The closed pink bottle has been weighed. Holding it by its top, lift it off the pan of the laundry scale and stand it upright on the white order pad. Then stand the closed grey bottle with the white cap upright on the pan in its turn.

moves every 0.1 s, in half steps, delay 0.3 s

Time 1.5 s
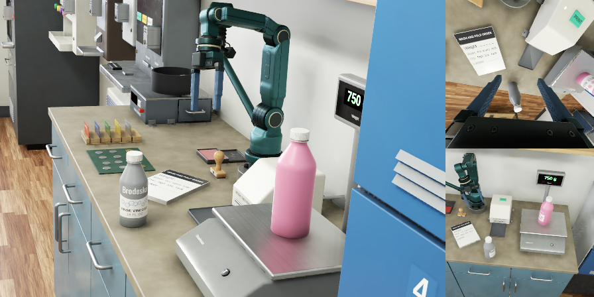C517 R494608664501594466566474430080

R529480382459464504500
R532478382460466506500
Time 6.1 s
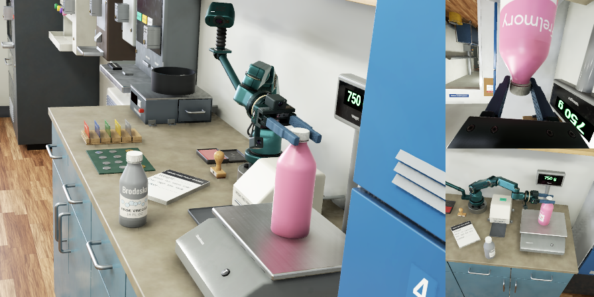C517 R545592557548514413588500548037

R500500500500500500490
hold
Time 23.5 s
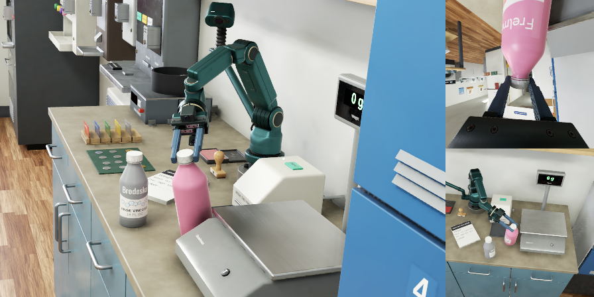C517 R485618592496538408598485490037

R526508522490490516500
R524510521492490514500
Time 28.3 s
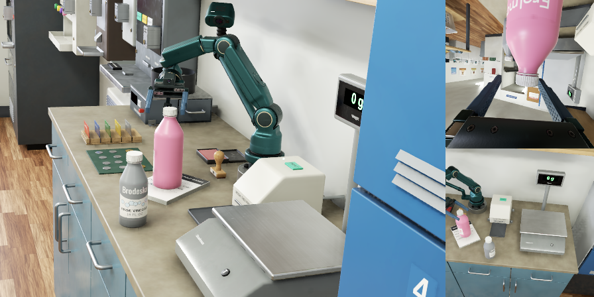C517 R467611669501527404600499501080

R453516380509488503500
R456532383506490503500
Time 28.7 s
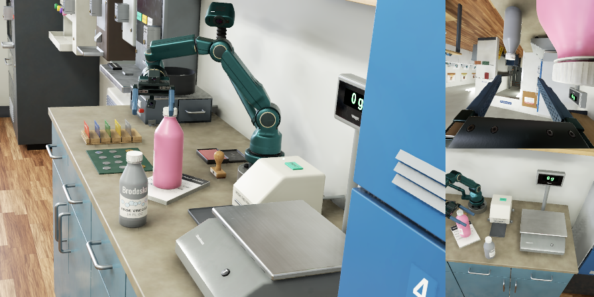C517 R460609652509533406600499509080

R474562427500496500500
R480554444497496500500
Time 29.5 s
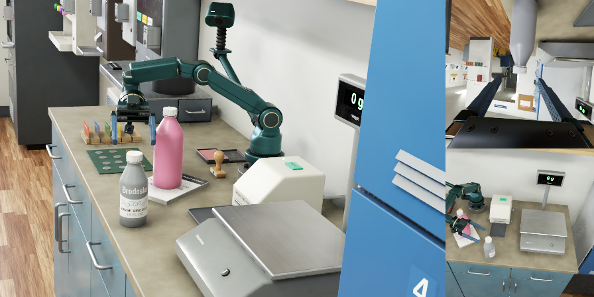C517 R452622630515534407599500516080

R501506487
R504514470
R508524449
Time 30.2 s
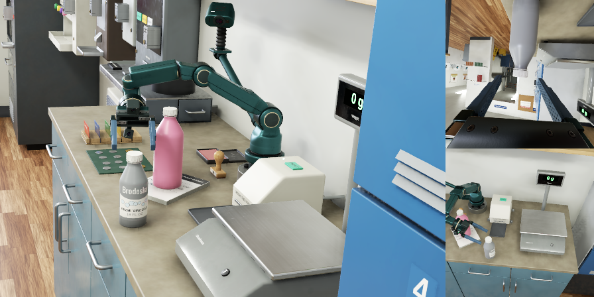C517 R453624625515534407599500516080

R505516463
R503510480
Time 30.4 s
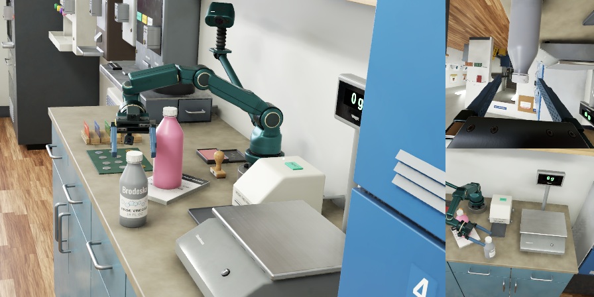C517 R454627619515534407599500516080

hold
R500502497
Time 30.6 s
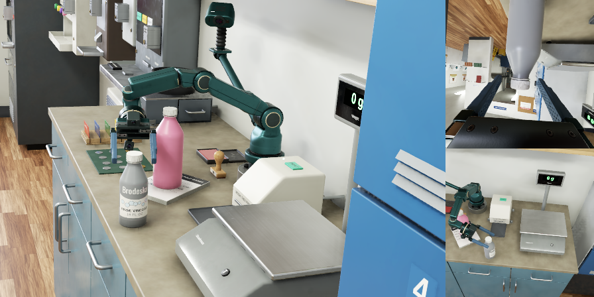C517 R454629615515534407599500516080

R499500499500500500460
R500500500500500500460
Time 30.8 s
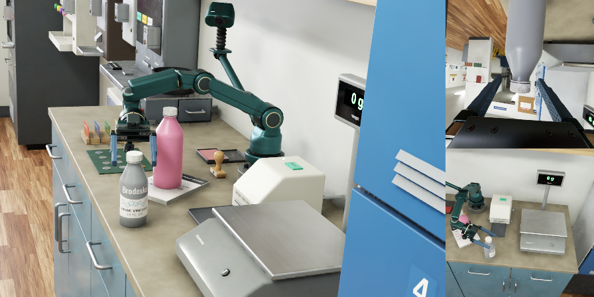C517 R455630614515534407599500516080

R500500500500500500460
R500500500500500500460
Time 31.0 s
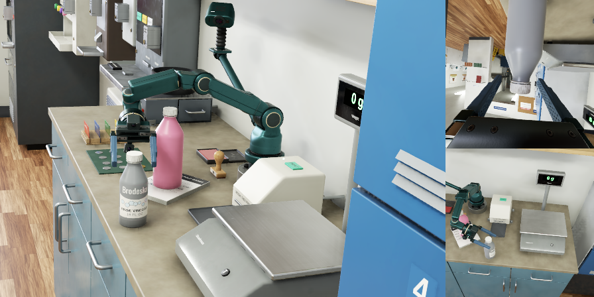C517 R455630613515534407599500516080

R500500500500500500490
R500500500500500500490
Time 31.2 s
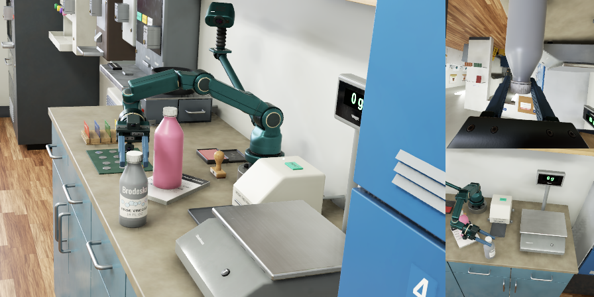C517 R455630613515534407599500516037

R500500500500500500490
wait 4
R507484496
R517466491500496500500
R534444480500492500500
R549428467500488500500
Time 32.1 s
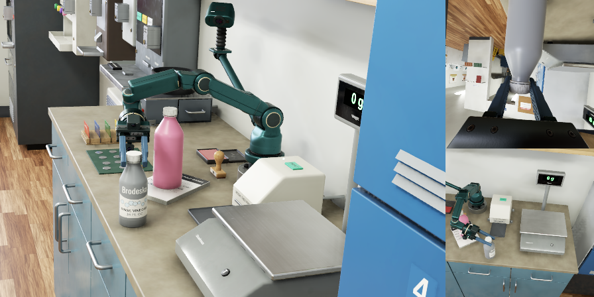C517 R455630613515534407599500516037

R568416457500484500500
R583412447500482500500
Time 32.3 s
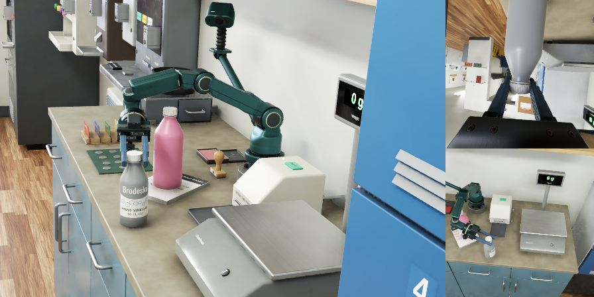C517 R455629613515534407599500516037

R596410440499480501500
R606414436499478501500
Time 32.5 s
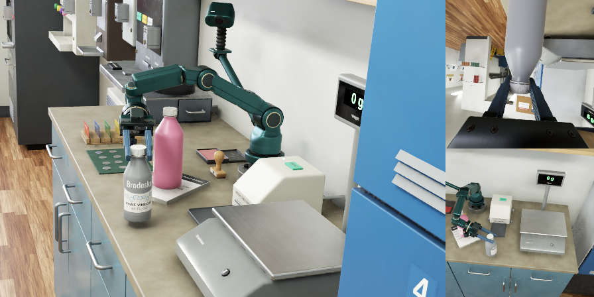C517 R458624611518534408598500519037

R613418432497478500500
R620424430499478499500
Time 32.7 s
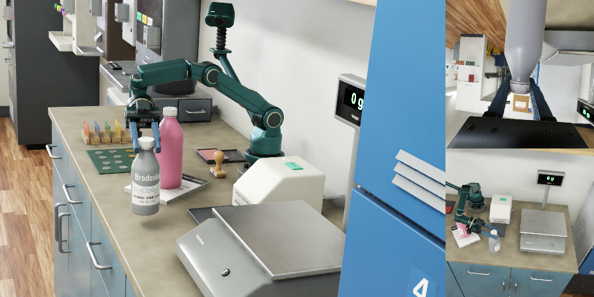C517 R464617607522535409597500523037

R623432430500480500500
R627438429500480500500
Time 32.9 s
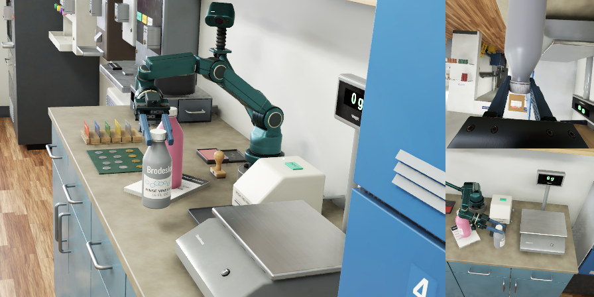C517 R472611602527535410596500528037

R628448427500482500500
R630458426500482500500
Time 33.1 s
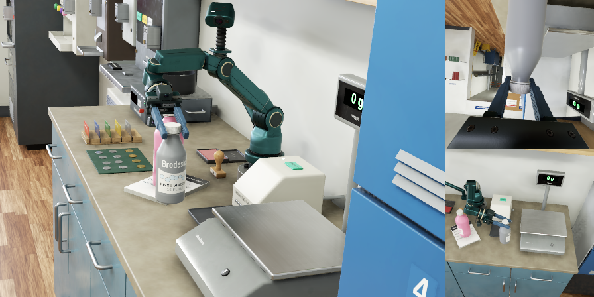C517 R481605597532534412594500534037

R633468426500484500500
R634476427499484501500
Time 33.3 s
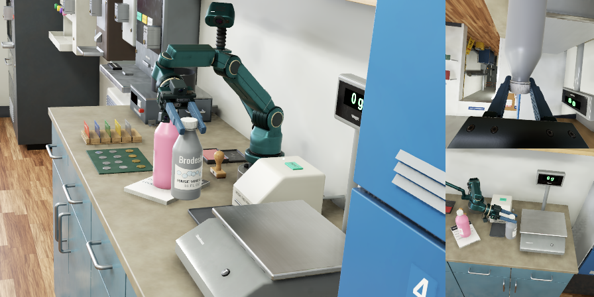C517 R491600591537535414592500539037

R635486429499486499500
R635496431499486499500
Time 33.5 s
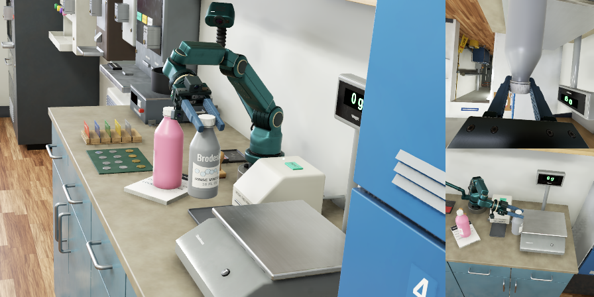C517 R501597586541535416590500543037

R631506436500488500500
R624516440500490500500
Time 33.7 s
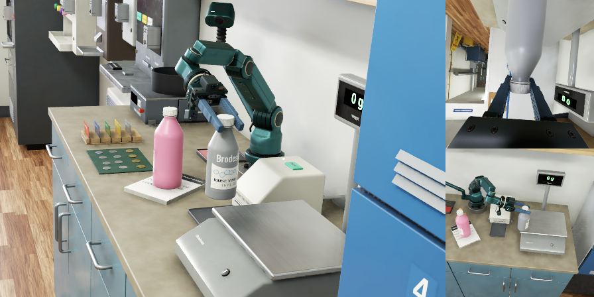C517 R511595580544535417588500547037

R609524447500492500500
R592530453500492500500
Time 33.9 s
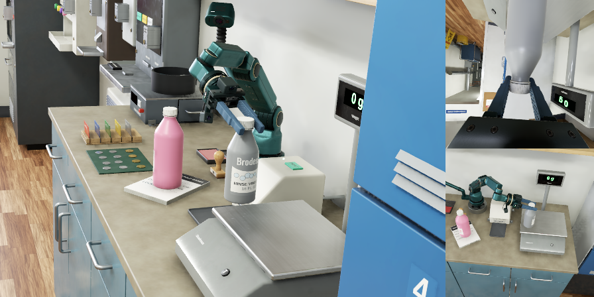C517 R522594574548534419586500551037

R566536464
R544538473
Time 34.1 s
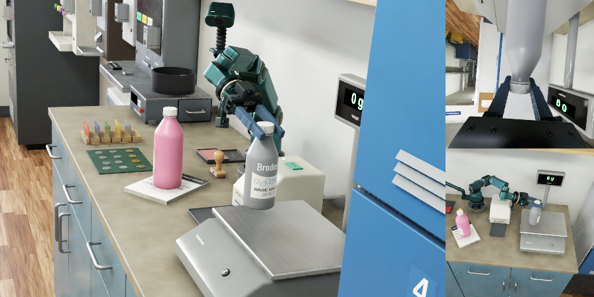C517 R532595569550534420585500553037

R523534483500498500500
R508526491
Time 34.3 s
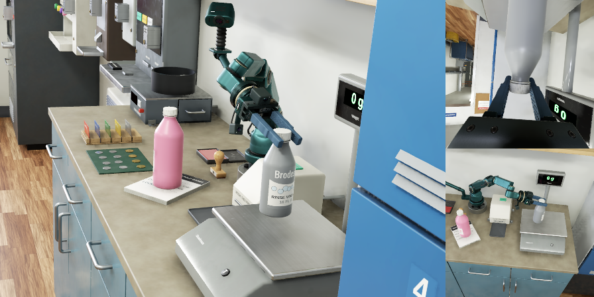C517 R540597566552534422583500555037

hold
hold
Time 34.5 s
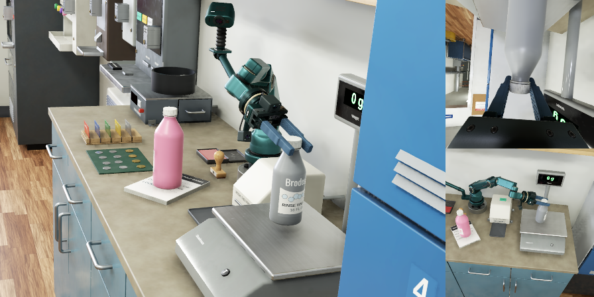C517 R544600563553534422583500556037

R499504501
hold
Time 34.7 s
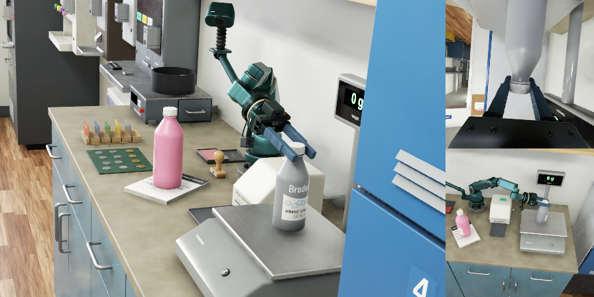C517 R545603562553534422582500557037

hold
hold
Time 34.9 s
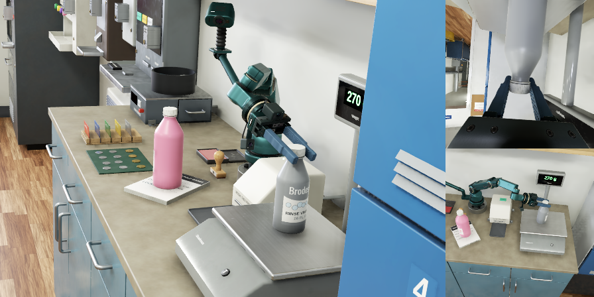C517 R545603562553534422582500557037

R500504500501500501540
R500504500501500501540
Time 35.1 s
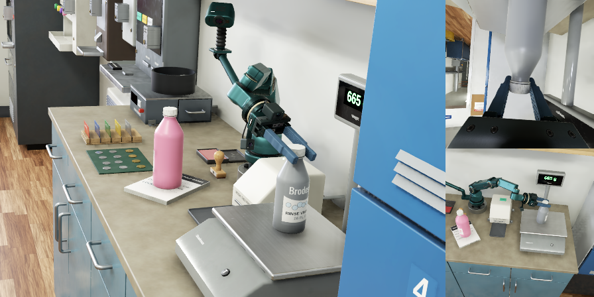C517 R545603562553533422582500557037

R500500500501500501526
R499496501
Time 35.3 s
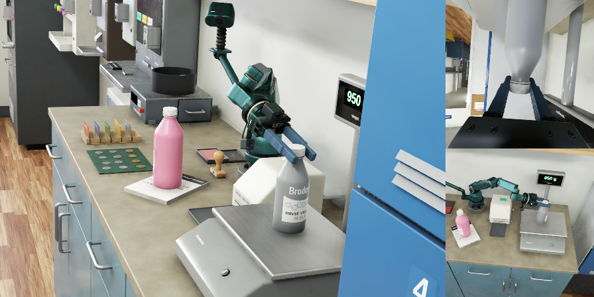C517 R545603562553533422582500557037

R493490510
R485482521500498500500
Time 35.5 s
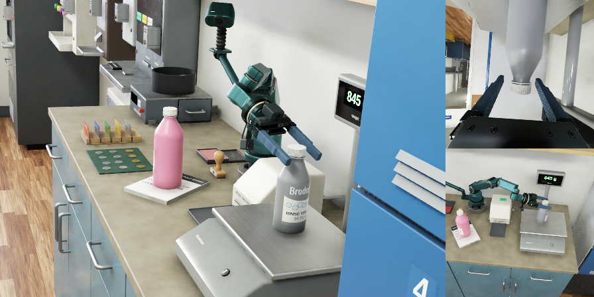C517 R545604562553534422582500557078

R473470535
R465460547
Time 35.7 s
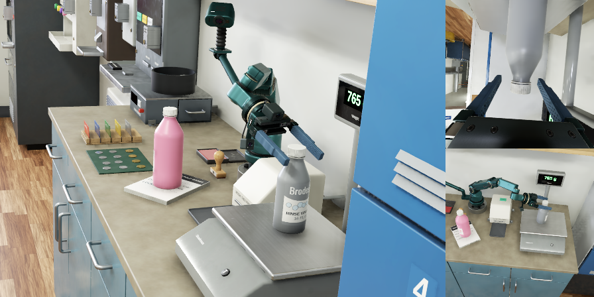C517 R545604562553534423582500557080

R458450557
R455446562
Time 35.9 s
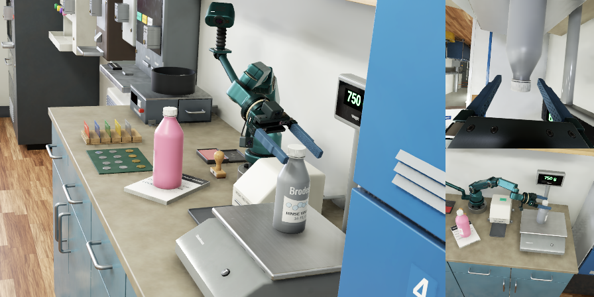C517 R544602563553534423582500557080

R456446564
R459448564
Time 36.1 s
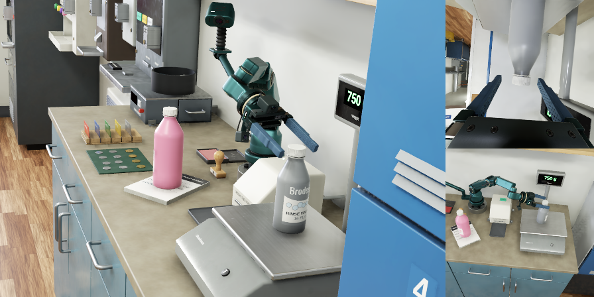C517 R542600566554534423582500557080

R465454558
R471462550
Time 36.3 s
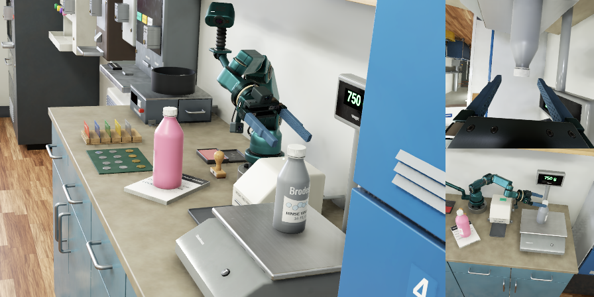C517 R538596571554534423582500557080

R482474533
hold
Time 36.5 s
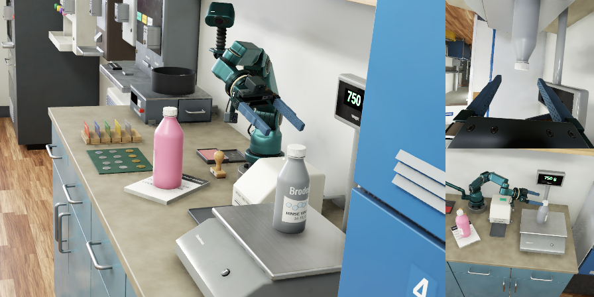C517 R535591576554534423582500557080

R496494507500500500500
hold
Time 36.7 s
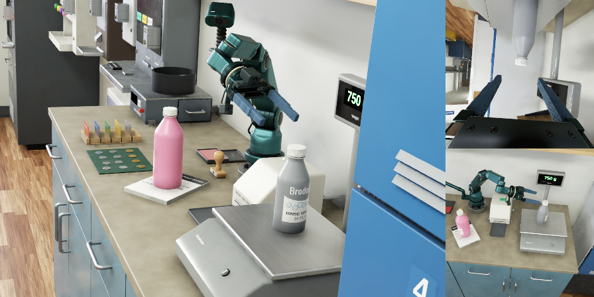C517 R533588580554534423582500557080

hold
hold
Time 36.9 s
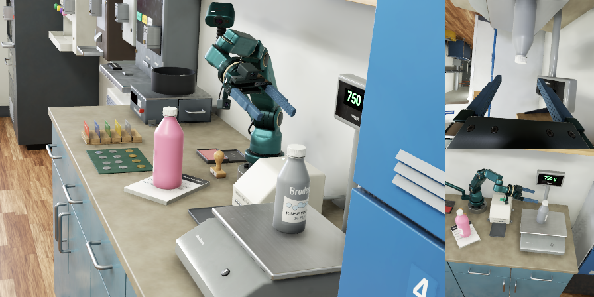C517 R532587582554534423582500557080

hold
hold
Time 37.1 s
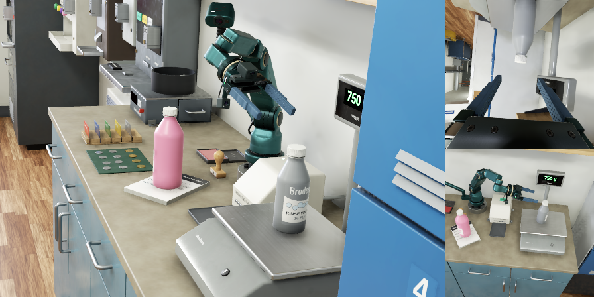C517 R531586582554534423582500557080

hold
hold
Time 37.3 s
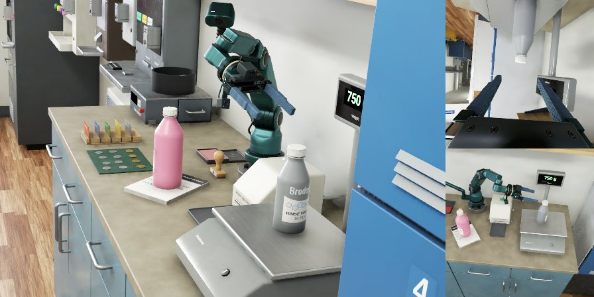C517 R531586582554534423582500557080

hold
hold
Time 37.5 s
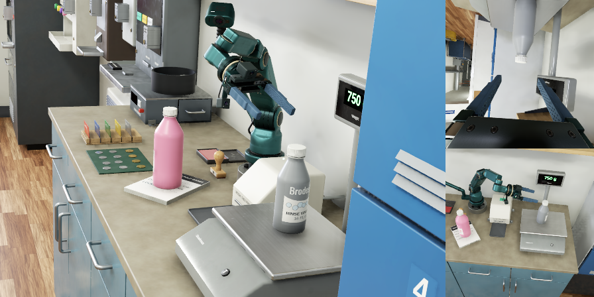C517 R531586582554534423582500557080

hold
hold
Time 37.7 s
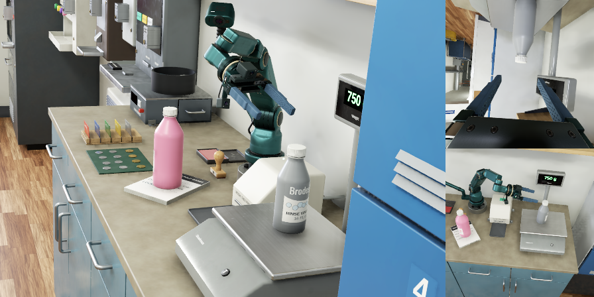C517 R531586582554534423582500557080

hold
hold
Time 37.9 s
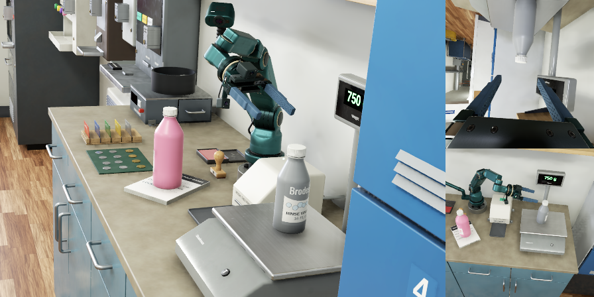C517 R531586582554534423582500557080

done
